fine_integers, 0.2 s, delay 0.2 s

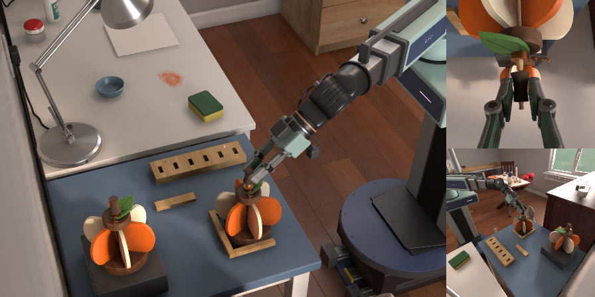R 707 305 179, 79 8 -61, -10 99 0, 19. Base. Camera 1128 1289 1217, -25 -70 -67, -94 34 -1
70667,30474,17916,-1154,22194,589,1863,0,0,0

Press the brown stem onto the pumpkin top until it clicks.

70669,30484,16545,-1151,22215,562,0,-9,1,0
